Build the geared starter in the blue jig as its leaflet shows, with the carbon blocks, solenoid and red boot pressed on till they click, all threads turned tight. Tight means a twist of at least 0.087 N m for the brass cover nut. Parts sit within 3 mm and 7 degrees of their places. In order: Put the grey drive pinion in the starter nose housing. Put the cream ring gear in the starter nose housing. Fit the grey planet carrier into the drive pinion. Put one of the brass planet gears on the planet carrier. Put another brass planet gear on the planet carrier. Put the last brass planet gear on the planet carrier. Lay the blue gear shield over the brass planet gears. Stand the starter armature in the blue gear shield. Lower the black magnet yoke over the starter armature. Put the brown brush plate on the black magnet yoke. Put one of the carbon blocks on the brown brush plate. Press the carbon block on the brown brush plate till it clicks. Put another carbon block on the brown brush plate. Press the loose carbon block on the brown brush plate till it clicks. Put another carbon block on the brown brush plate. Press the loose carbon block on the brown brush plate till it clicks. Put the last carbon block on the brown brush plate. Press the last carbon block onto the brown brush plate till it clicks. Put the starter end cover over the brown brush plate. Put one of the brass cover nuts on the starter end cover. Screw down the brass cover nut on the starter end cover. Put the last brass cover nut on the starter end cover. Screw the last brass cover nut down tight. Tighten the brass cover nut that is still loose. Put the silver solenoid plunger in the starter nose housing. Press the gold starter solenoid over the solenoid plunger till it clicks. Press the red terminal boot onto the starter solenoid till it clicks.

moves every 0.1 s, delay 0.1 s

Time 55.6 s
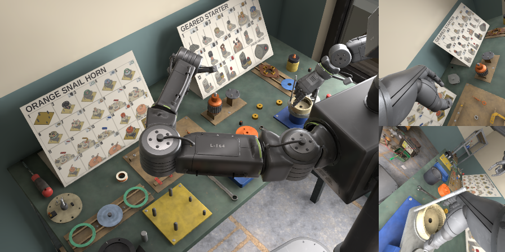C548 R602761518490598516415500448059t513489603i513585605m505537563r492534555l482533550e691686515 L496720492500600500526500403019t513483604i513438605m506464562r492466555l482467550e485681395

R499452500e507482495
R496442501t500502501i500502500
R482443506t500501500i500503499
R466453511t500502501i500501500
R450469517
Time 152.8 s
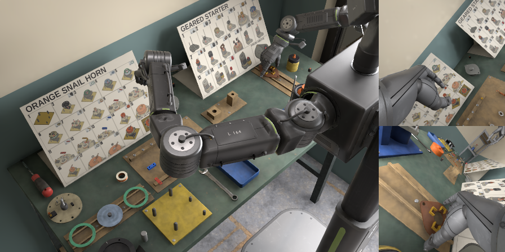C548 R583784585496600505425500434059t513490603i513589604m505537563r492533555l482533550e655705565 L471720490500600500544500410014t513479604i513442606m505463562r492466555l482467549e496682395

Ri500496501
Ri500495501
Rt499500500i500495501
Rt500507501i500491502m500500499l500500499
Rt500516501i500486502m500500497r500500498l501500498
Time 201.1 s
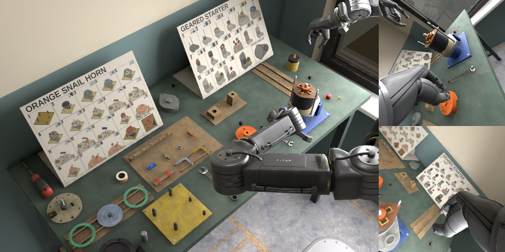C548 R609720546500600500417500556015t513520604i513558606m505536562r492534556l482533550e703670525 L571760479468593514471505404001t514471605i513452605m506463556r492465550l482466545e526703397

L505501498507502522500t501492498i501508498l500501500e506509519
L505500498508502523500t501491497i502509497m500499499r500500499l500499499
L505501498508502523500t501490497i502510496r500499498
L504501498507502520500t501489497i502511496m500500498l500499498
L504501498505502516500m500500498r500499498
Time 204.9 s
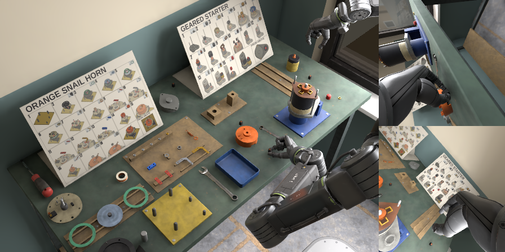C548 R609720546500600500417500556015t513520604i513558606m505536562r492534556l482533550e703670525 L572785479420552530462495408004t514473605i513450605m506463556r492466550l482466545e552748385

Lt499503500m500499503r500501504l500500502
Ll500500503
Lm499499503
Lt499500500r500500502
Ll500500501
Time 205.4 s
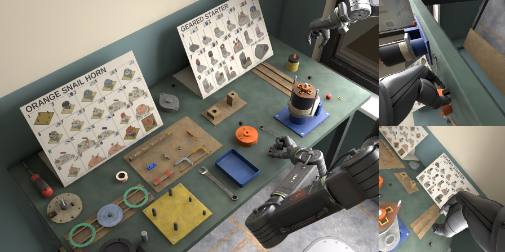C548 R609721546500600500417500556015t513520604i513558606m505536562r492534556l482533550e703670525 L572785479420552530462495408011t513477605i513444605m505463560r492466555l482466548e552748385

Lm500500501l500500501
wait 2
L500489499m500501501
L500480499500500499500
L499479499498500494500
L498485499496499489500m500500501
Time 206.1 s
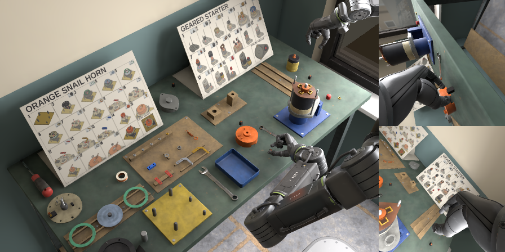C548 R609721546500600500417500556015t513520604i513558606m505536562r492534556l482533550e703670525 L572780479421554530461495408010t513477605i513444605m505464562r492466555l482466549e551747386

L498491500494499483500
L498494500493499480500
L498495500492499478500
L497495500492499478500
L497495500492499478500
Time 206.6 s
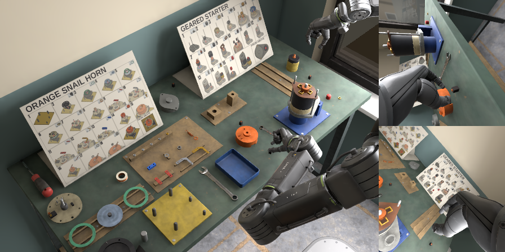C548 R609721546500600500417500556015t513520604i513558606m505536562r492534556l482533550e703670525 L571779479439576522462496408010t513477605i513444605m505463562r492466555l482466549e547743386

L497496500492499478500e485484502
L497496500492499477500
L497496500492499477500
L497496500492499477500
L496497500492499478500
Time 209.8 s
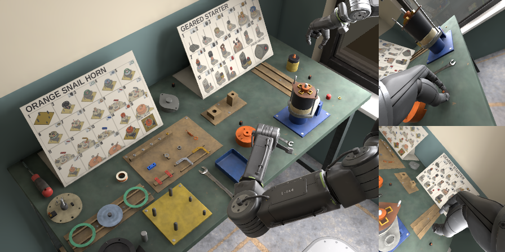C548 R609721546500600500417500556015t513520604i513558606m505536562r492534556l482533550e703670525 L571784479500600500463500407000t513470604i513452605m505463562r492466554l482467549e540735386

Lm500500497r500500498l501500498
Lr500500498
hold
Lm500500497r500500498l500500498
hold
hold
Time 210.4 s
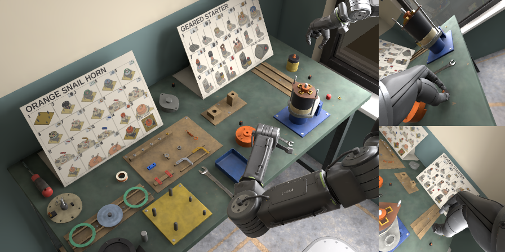C548 R609720546500600500417500556015t513520604i513558606m505536562r492534556l482533550e703670525 L571784479500600500463500407000t513470604i514452605m505463556r492467550l483467545e540735386

R508499505 L500487499m500500498r500499498l500499498
R517499513 L500472499
R529499523 L500455499
R537499530 L501444500t502489497m500499498r500499499l500499499
R542500534 L501438500
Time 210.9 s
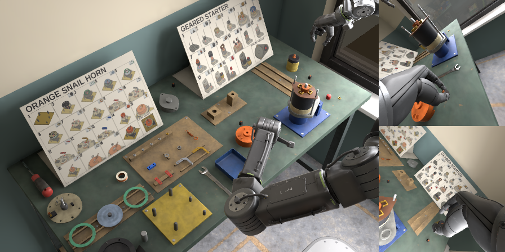C548 R615720551500600499417500556015t513520604i513558606m505536562r492534556l482533550e707672524 L571774478500600500463500407000t512470604i514452605m505463554r492466548l482466543e538733386

R543500536 L501435500
R543499536 L503434501500501500500e485473516
R540499534 L506436505500502500500r499499499l500499500e484465522
R534499528 L516446516500506500500e487463535
R525499520 L527460527500509499500e495468547
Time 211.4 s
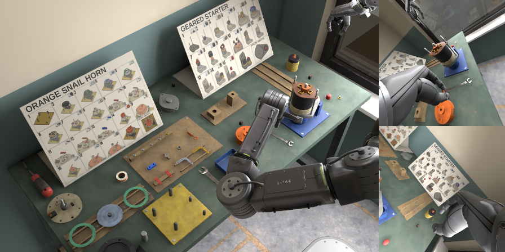C548 R633720567500600499417500555015t513520604i513558606m505536562r492534556l482533550e718678520 L572747480500600501462500407000t513470605i514452605m505462552r492465547l482465543e532722392

R515499512 L537476537501513499500e506481555
L542488543501514499500
L544495545502515499500
L545499546502515499500
L545499545503515499500
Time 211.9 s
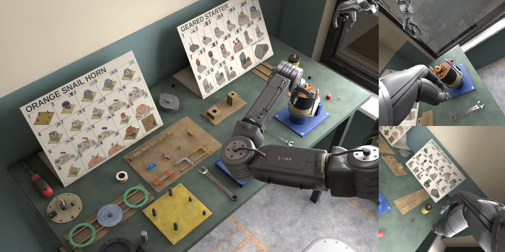C548 R638721571500600499417500556015t513520604i513558606m505536562r492534556l482533550e720679519 L590739499501600501443501418000t513470605i514452605m505462552r491464547l482465543e537714419

L543500543503515500500
L536502535502512500500
L526505526502509500500
L515505514
hold
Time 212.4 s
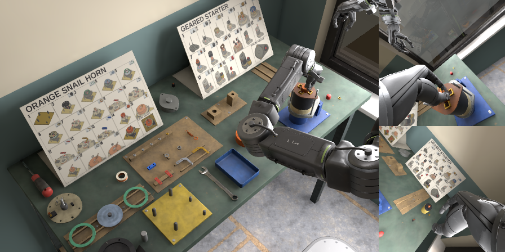C548 R638721571500600500417500556015t513520604i513558606m505536562r492534556l482533550e720679519 L604740514502600502430503428000t513470605i514452605m505462552r491464547l482465543e548714435

hold
hold
hold
hold
L500500498501502501500
L500500497501504502500
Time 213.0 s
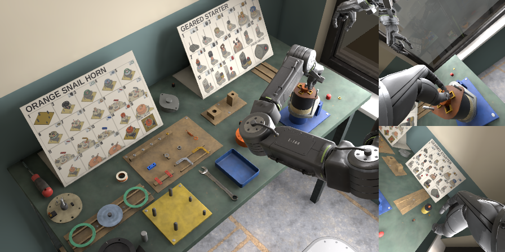C548 R638721571500600500417500556015t513520604i513558606m505536562r492534556l482533550e720679519 L604741515502600503430503428000t513470605i514452605m505462552r491464547l482465543e549714435

L500500497
L500500498
L500503499
L500505499
hold
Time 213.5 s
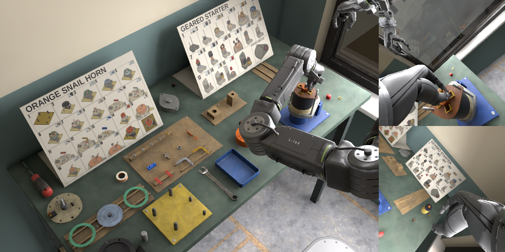C548 R638721571500600500417500556015t513520604i513558606m505536562r492534556l482533550e720679519 L604741514500600504428503431000t513470605i514452605m505462552r491464547l482465543e549714436

hold
L500500498
Lt502489496i501509497
hold
hold
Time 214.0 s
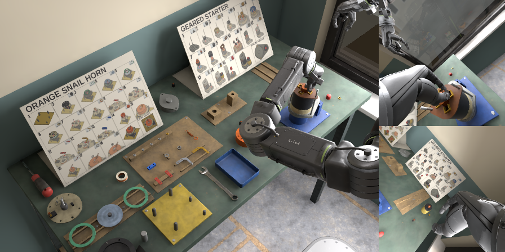C548 R638721571500600500417500556015t513520604i513558606m505536562r492534556l482533550e720679519 L604742514500600504428503431000t513470605i514452605m505462552r491464547l482465543e549715435

L500502499
L500504499
L500505499
L500505499
hold
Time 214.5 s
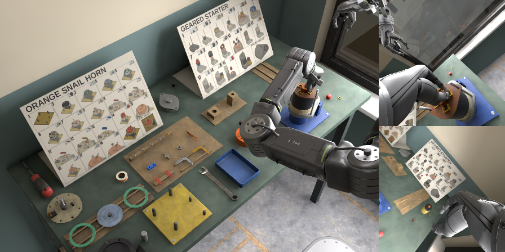C548 R638721571500600500417500556015t513520604i513558606m505536562r492534556l482533550e720679519 L604744514500600504428503431000t513469604i513451606m505462552r491464547l482465543e549715435

L500503498499500500500
hold
hold
L500502499500500500500
hold
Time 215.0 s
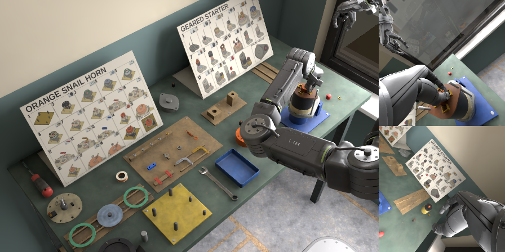C548 R638721571500600500417500556015t513520604i513558606m505536562r492534556l482533550e720679519 L604744514500600503428502431000t513469604i513452605m505462552r491464547l482465543e549715435

L500500498
L500497498
L499496498
hold
hold
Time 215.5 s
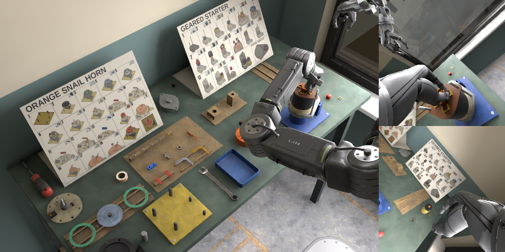C548 R638721571500600499417500556015t513520604i513558606m505536562r492534556l482533550e720679519 L604743514500600503428502431000t514469604i513451605m505462552r491464547l482465543e549715435

hold
hold
hold
L500499499501504499500
L500499498502508498500
R500499498 L500499498502507498500t500490496i502511496
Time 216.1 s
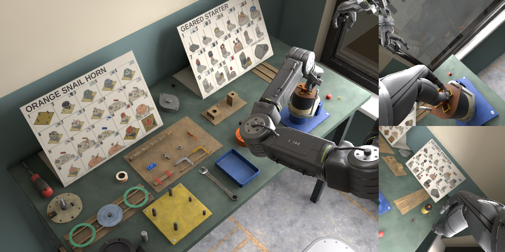C548 R638721571500600500417500556015t513520604i513558606m505536562r492534556l482533550e720679519 L604743514501600504426503433000t514469604i513451605m505462552r491464547l482465543e549715435

L500500498501504498500
L500503498
L500505498
hold
L500502499
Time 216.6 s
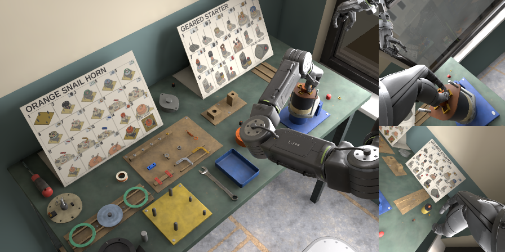C548 R638720571500600500417500556015t513520604i513558606m505536562r492534556l482533550e720679519 L604744514503600505423506437000t513470604i514452605m505462552r491464547l482465543e549716435

hold
hold
L500499499
L500498499
L499497498499498496500
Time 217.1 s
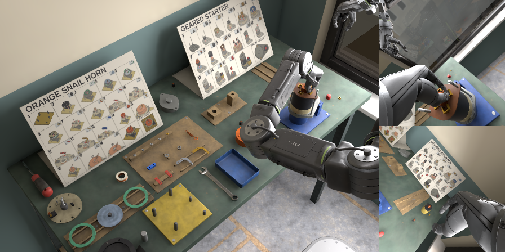C548 R638721571500600500417500556015t513520604i513558606m505536562r492534556l482533550e720679519 L604744514503600505423506436000t513470604i514452605m505462552r491464547l482465543e549716435

L499497498498496493500
L499497498499496493500
hold
L499499498500499498500
hold
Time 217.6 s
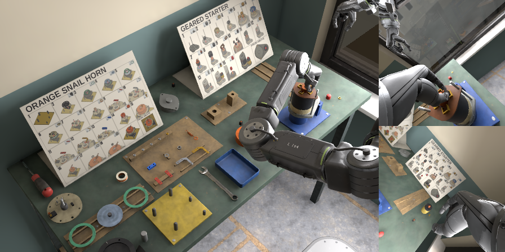C548 R638720571500600500417500556015t513520604i513558606m505536562r492534556l482533550e720679519 L604743514510599504426510433000t512470604i514452605m505462552r491464547l482465543e549718434

hold
L500499499t502490497i501509497
L500499498502499500500
L500499497506496499500
L500500496508495499500
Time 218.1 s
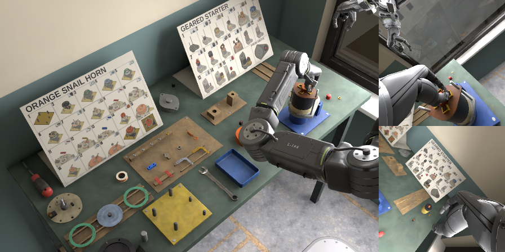C548 R638721571500600500417500556015t513520604i513558606m505536562r492534556l482533550e720679519 L604743514511599506427512432000t513470604i513452605m505462552r491464547l482465543e548718433

L500501497
hold
L500502499
hold
hold
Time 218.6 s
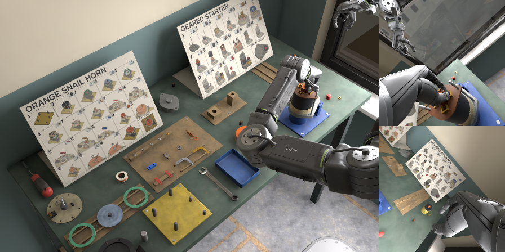C548 R638721571500600500417500556015t513520604i513558606m505536562r492534556l482533550e720679519 L604744514511599511429516431000t513470604i513452605m505462552r491464547l482465543e547720430

L499500498
hold
L500500498500500501500
L500500498499500501500
L501501499498500503500
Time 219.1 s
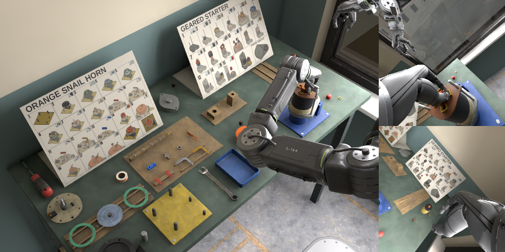C548 R638720571500600500417500556015t513520604i513558606m505536562r492534556l482533550e720679519 L604744514510599511429515431000t513469604i513452605m505462552r491464547l482465543e547720430

L501501499496500504500
L501501499496500505500
hold
hold
L500501499
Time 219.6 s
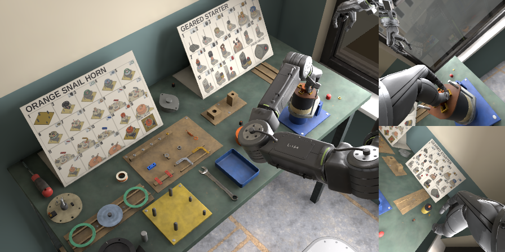C548 R638721571500600500417500556015t513520604i513558606m505536562r492534556l482533550e720679519 L604744514505600507429509430000t513469604i513452605m505462552r491464547l482465543e548718433

hold
hold
Li502511496
hold
L501499498
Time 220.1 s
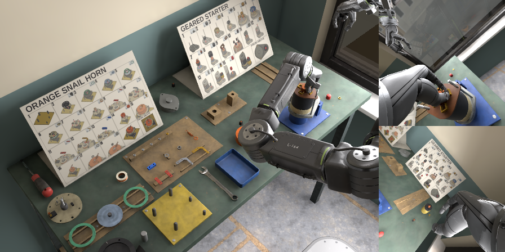C548 R638721571500600500417500556015t513520604i513558606m505536562r492534556l482533550e720679519 L604745514505600507429508430000t513470604i513452605m505462552r491464547l482465543e548718433

hold
hold
Lt501495499i501505499
Lt500499500i500501500
L500499498t500501500i500499500
Lt500502500i500499500
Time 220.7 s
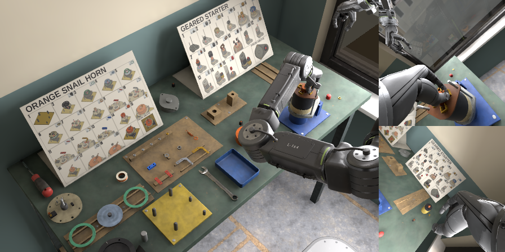C548 R638721571500600500417500556015t513520604i513558606m505536562r492534556l482533550e720679519 L604744514505600507429508430002t513471604i513451606m505462552r491464547l482465543e548718433

Lt500502499i500498499
Lt500503500i499497500
Lt500502500
Li499497500m500500502r500501502l500501501
Lt500501500m500501506r500502505l500502504
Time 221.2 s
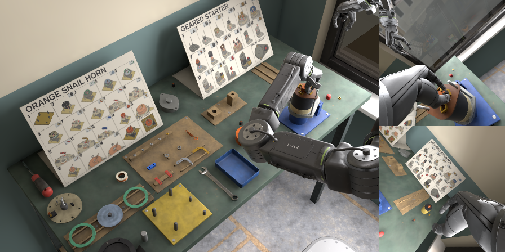C548 R638721571500600500417500556015t513520604i513558606m505536562r492534556l482533550e720679519 L604744514505600507429508430006t513474604i513447606m505462553r491465547l482465543e548718433

Lm500501504r500500504l500501503
Lm500501506r500500503l501501504
Lm500500504r500500502l500500502
Lm500500504
Lr500500502l500500501
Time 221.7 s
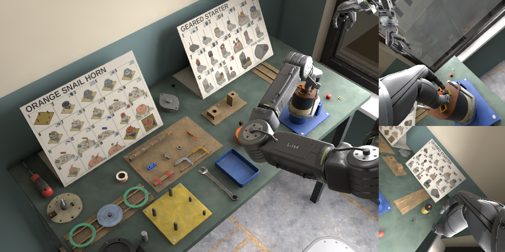C548 R638721571500600500417500556015t513520604i513558606m505536562r492534556l482533550e720679519 L604744514505600507429508430007t513474604i513446605m506463560r491466552l482466548e548718433

L500498498m500500502l500500501
L499492498r500500502e498493502
L498487497499500501500l501500501e497489503
L495488494497500502500e495485503
L492493492495500504500r500500501e494484502
L493500493e494486501
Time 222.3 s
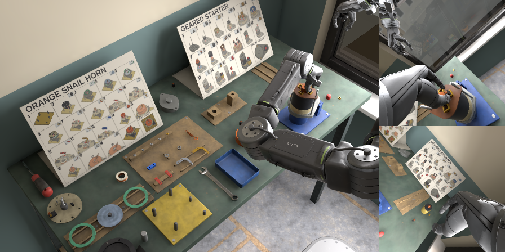C548 R638721571500600500417500556015t513520604i513558606m505536562r492534556l482533550e720679519 L603741513504600505429506430007t513474604i513446605m506463562r491466555l482466549e546714433

L495504495l500501501e496491500
L497507497e498497499
L499508498
L499509498
L498511498
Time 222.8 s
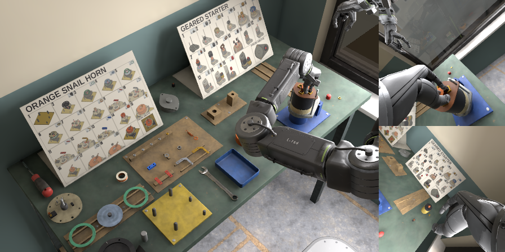C548 R638720571500600500417500556015t513520604i513558606m505536562r492534556l482533550e720679519 L602742512502600502429503430007t513474604i513446605m506463562r491466555l482467550e545711433

L497511499
hold
hold
L497510499
Li500499501
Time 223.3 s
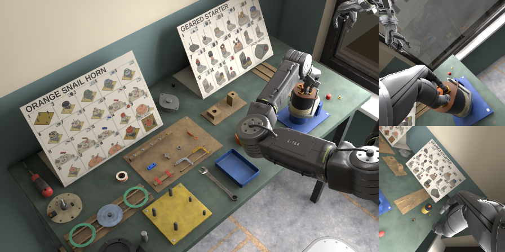C548 R638720571500600500417500556015t513520604i513558606m505536562r492534556l482533550e720679519 L602743512503600503428504430007t513474604i513447604m506463562r491466555l482467550e545712433

L496510500
Li500499502
Li499499502
L497510500
hold
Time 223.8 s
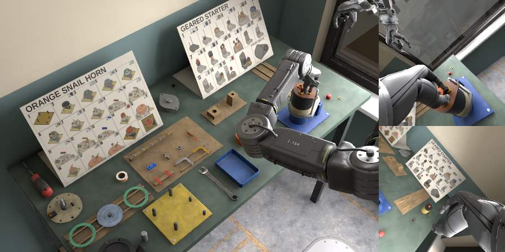C548 R638720571500600500417500556015t513520604i513558606m505536562r492534556l482533550e720679519 L602742512503600503428504430006t513474604i513447606m506463562r491466555l482467550e545712433

hold
Li499497500
hold
hold
L496511498t500501500i499497501
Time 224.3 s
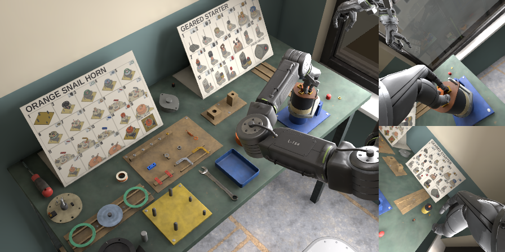C548 R638720571500600500417500556015t513520604i513558606m505536562r492534556l482533550e720679519 L602743512503600503428504430006t513474604i513447605m506463562r491466555l482467550e545712433

hold
Li499497501
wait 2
L499504499
L500497499i499498501
L501491499
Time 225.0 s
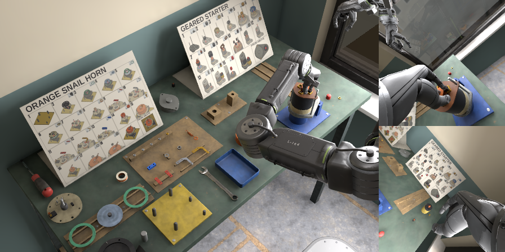C548 R638720571500600500417500556015t513520604i513558606m505536562r492534556l482533550e720679519 L601742512503600503429504430008t513475604i513446605m506463562r491466555l482467550e545712433

L501485499
L501486497i500501500
Li500502499
hold
L500499499
